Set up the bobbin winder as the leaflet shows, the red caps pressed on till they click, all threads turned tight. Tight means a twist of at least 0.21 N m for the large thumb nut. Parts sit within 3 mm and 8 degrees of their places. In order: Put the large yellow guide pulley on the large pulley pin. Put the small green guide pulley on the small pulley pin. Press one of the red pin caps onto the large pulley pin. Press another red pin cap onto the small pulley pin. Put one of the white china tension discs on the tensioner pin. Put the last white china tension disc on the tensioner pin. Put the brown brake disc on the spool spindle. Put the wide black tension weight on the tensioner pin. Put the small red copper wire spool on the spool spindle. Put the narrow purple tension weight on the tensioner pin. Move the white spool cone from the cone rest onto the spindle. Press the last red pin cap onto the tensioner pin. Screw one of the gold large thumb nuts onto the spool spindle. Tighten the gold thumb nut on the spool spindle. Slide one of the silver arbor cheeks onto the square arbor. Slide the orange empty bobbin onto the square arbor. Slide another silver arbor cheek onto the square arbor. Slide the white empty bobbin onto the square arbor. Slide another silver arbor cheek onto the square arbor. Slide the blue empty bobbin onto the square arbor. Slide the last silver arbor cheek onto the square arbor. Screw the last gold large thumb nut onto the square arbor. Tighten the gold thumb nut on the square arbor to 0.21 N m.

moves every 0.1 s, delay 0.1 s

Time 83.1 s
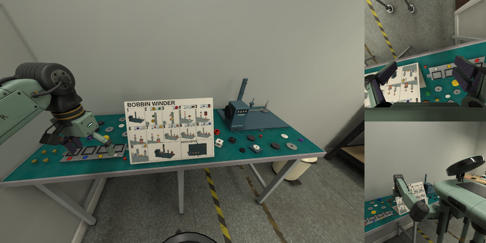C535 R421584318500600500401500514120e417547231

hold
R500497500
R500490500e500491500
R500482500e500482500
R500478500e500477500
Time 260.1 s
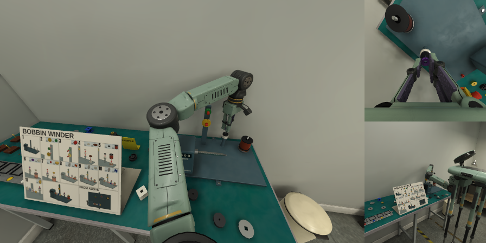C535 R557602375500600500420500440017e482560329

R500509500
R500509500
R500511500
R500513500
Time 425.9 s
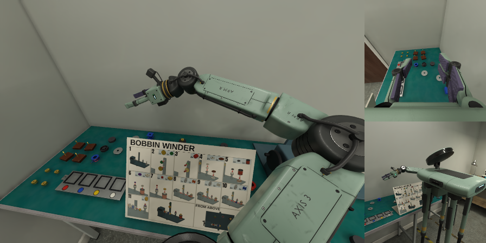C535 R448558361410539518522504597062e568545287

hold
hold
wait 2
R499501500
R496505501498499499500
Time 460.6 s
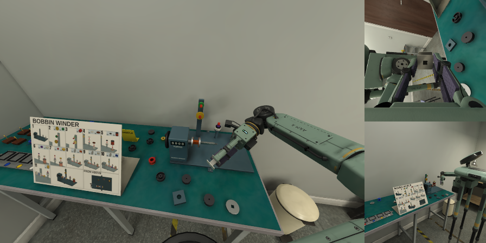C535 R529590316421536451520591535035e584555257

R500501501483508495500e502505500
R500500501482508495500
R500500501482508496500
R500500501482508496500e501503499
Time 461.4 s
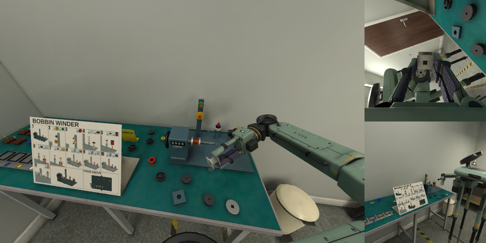C535 R529590317413521455534591477035e584557256

R500500500482506497500
R500500501482506497500e501502498
R500500501481506497500e502506498
R500500501481505497500e502506499
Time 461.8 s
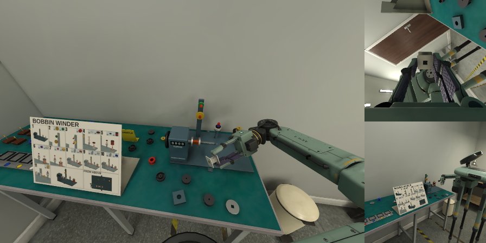C535 R529590317410514458535580451035e585559255

R500500501481505497500
R500500501481505497500
R500500501481505497500e502505495
R501501502481506497500
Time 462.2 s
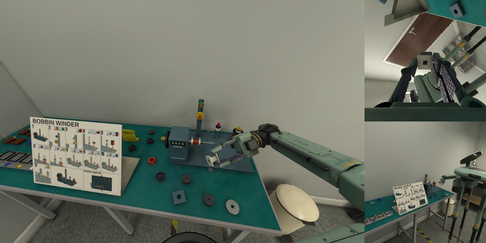C535 R529590317408507462534562429035e585559255

R502501503481505497500
R502501503481505497500e501502497
R503502504481505497500e503508495
R504502504481505497500e502506497
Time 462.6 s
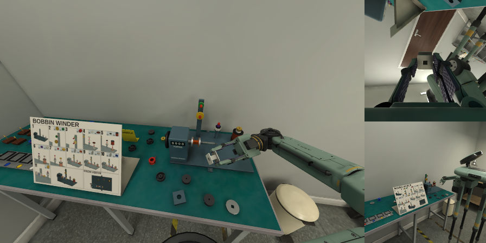C535 R530591319405501468530539413035e586561253

R505503505481505497500e499497501
R505503506481504498500e500501500
R506504507481504498500e502507499
R507504507481504498500
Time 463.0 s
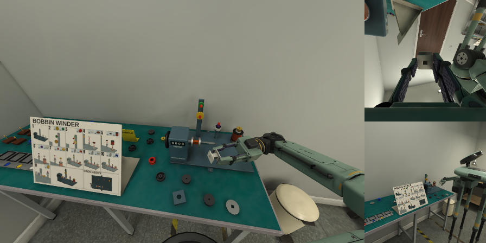C535 R532592321403496474525512404035e586562253

R507505508481504498500
R507505508482504498500e500501502
R505503505488502498500e501504500
Re501503499
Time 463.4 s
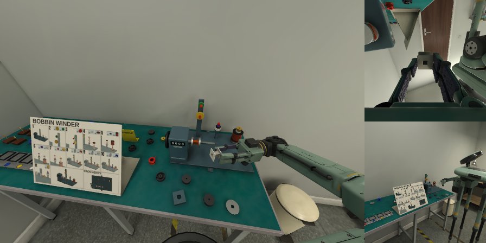C535 R535594324402493480520489403035e586562253

R500500500
hold
hold
hold
R504502504492502499500
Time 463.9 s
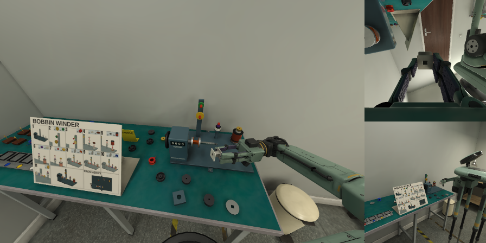C535 R535594324402494480521488403035e586563253

R508504508484503499500e500502502
R510506511481504499500e501507502
R511507511481504499500e501507504
R512508512480503498500e500503507
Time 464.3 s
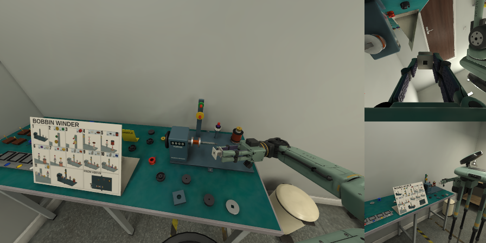C535 R538596327401491486516468407035e587564254

R512507513480503498500e500504506
R513508513480503498500e501509505
R513509513481503499500e500507505
R514509513480503499500e500506507
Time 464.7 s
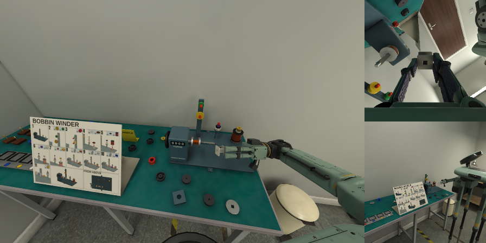C535 R543599332401491493511442419035e587567257

R513508514480503499500e501510505
R514508514480504499500e501509505
R514509514481504499500e500506508
R513509513481503499500e500508506
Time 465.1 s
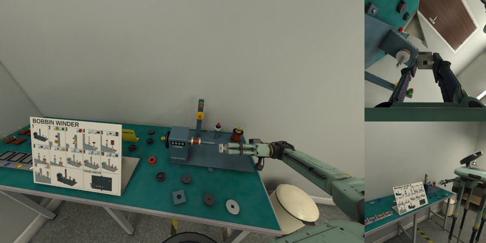C535 R549603338400491500507421439035e587570260

R513508513480503499500e500508506
R514509513480503498500e499505508
R514508513481503498500
R514509514480503499500e499508509
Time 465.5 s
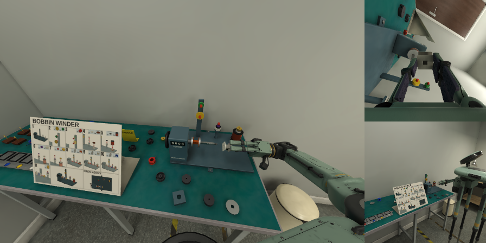C535 R554606343400493505504409459035e587572262

R513508514480503499500e499509506
R513509512482503499500e498505509
R512508512483503499500
R509506509487503499500
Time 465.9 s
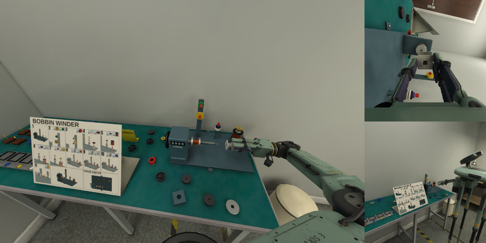C535 R560610348401497511501401486035e586575266

R506504506491502499500
hold
hold
R500500500500500500500
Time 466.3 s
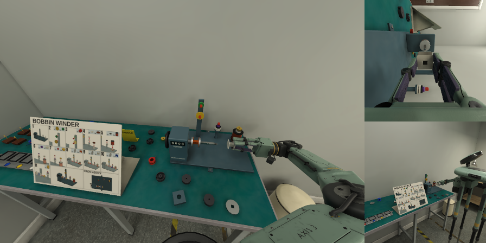C535 R563611351401500514500400500035e585575269

hold
R498500500
R491500499
R483500498
R477500499
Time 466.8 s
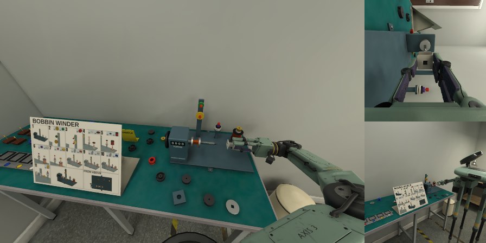C535 R560611351401500514500400500035e585573268

R476500500
R481500501
R488500501
R491500501
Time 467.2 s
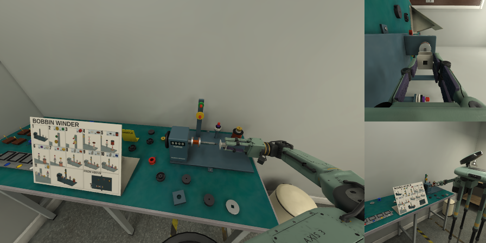C535 R551611351401500514500400500035e586571266

R492500501
R492499501
R492499501
R491500501
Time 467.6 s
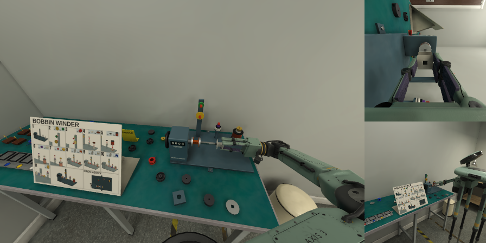C535 R548611351401500514500400500035e586570266

R491500502
R488500502
R484500502
R480500503
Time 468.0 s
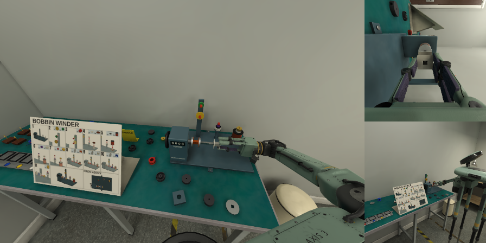C535 R544611352401500514500400500035e585570266

R478500503e498493503
R477500503
R477500503
R480500503
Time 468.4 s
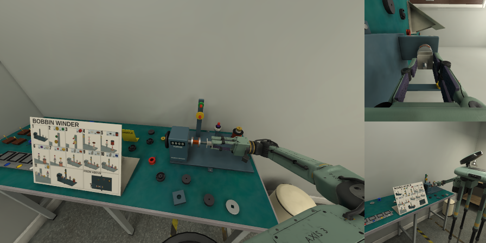C535 R536611353401500514500400500035e585568267

R483500502
R490500501
hold
hold
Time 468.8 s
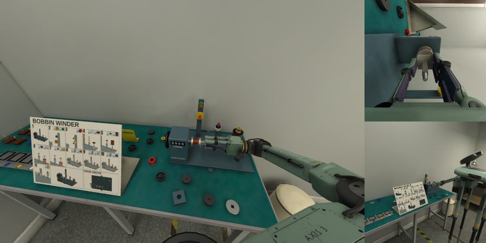C535 R529611354401500514500400500035e585567267

R499500500500500500512
hold
hold
hold
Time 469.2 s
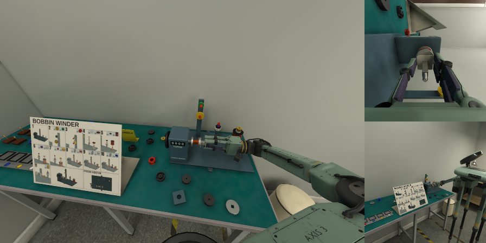C535 R528611354401500514500400500043e585567267

R505500499
R513500498
R524500497
R535500496
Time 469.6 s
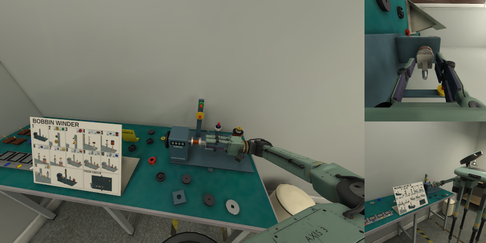C535 R531611354401500514500400500047e585567267

R532500496e503510496
R518501497e505517492
R503500499500499500500e505521489
Re505524488
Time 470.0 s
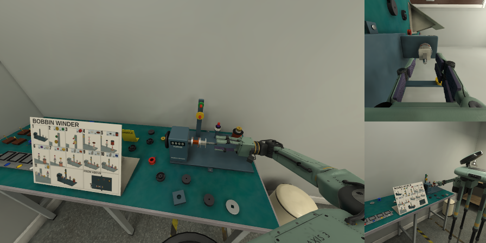C535 R542612352401500514500400500047e587574263

R505499499500500499515e505524489
R520496496500500498500
R530490491501499496500
R522478486502497490500
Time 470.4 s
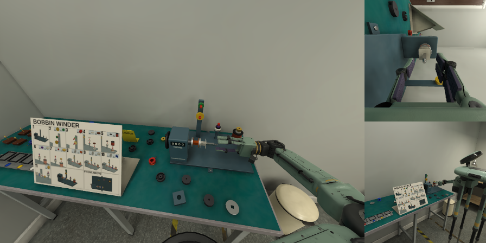C535 R547612351401502513498400500057e588579260

R508466482503495485500
R497459481503494483500
R492462484503494482500
R490466491503494482500
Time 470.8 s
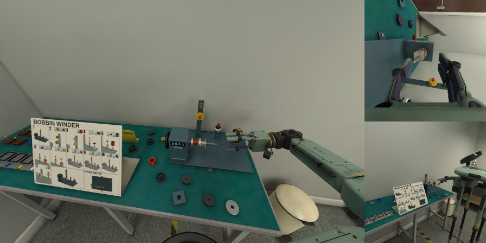C535 R550598344403522507478403495062e586560254

R489472499503494483500e487466501
R487479508503494483500
R485485517503494483500
R482490526503494483500
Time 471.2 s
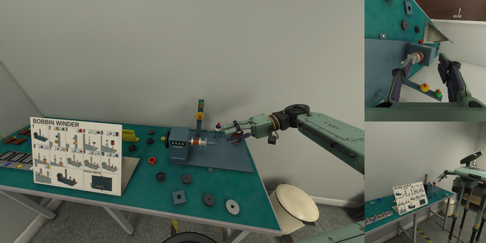C535 R545586345411546501454412488062e580545258

R480496532503494482500e486488533
R480500538504494482500e486494537
R479501540504495483500
R480501539503495484500e480493539
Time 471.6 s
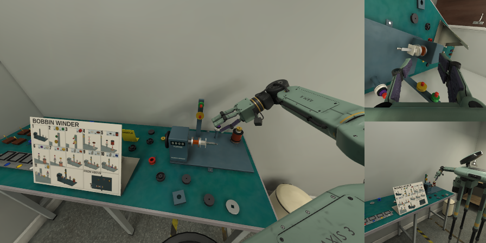C535 R538584356424565497437425481062e575542268

R483501533503496485500e483499533
R487501525503497489500
R492501515502499493500
R497500507
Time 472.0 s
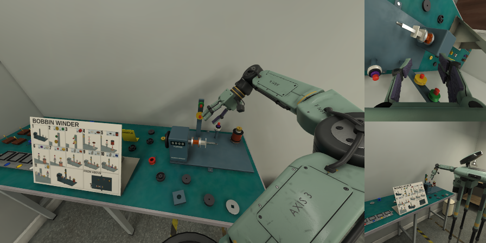C535 R531585371440580495424441473062e567540284

hold
R501501500500500500500
hold
hold
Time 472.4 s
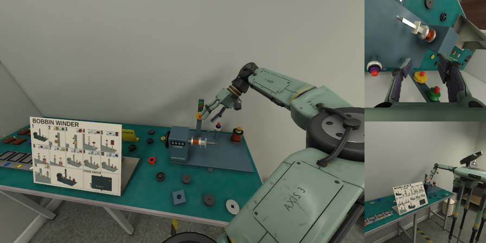C535 R530585372441581495423442473062e566540284

B500502500
B500504500
B500506500
B499508500
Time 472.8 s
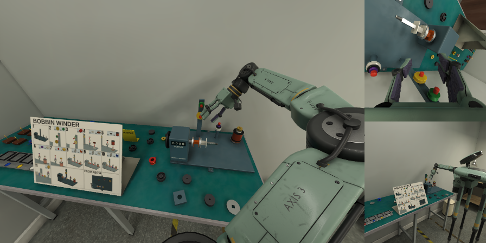C535 R530585372441581495423442473062e566540284

B499510500
B499512500
B499514500
R500500500 B499517500
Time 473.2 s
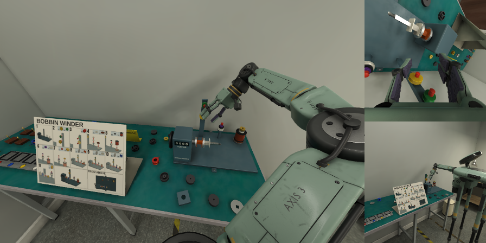C535 R530585372441581495423442473062e567540284

B499519500
B499521500
B499523500
B498525500
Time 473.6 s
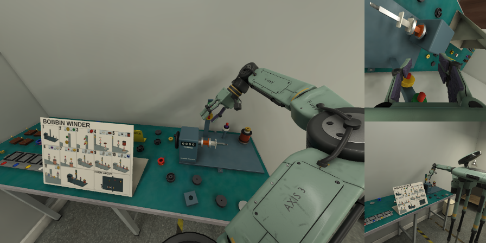C535 R530585372441581495423442473062e566540284

B498527500
B498529500
B498530500
B498531500
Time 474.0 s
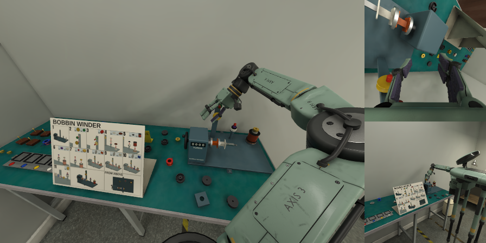C535 R530585372441581495423442473062e568540284

B498534500
B498536500
B498538500
B498538500
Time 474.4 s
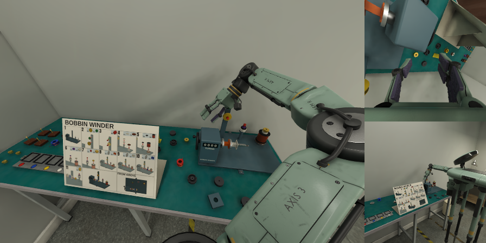C535 R530585372441581495423442473062e569540284

B497539500
B497541500
B497543500
B497543500
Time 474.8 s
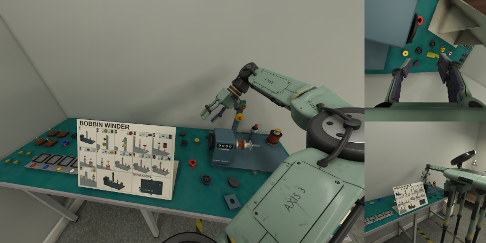C535 R530585372441581496423442473062e567540284

B497544500
B497545500
B498546500
B497546500
